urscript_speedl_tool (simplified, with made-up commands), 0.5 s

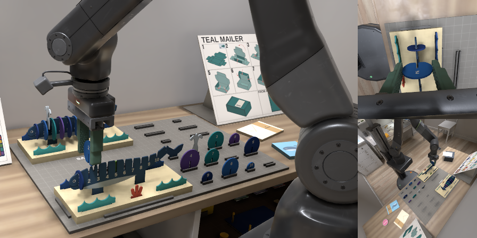R -144 366 753, 0 100 0, -57 0 82, 48. Base. Camera 487, 3 35 94, 100 -9 0

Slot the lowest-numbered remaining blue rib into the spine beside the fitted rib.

speedl(in_tool([0.002, -0.001, 0.029, 0.00, 0.00, 0.00]), a=5)
rq_move(158)
set_base([0.000, 0.000, 0.000])
